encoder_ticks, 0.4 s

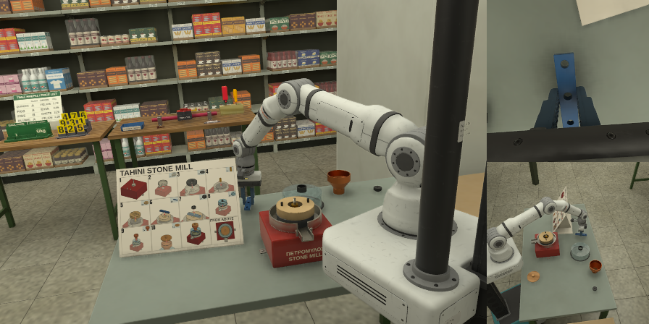R joints -4 71 60 0 49 -138, 753 47 35, 0 0 -100, 61 79 0, 22. Torso joints 589. Base. Camera -403 692 648, 83 -46 -32, -50 -86 -8
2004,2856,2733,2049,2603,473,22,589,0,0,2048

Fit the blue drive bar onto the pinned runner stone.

1997,2702,2941,2050,2548,629,0,589,0,0,2048
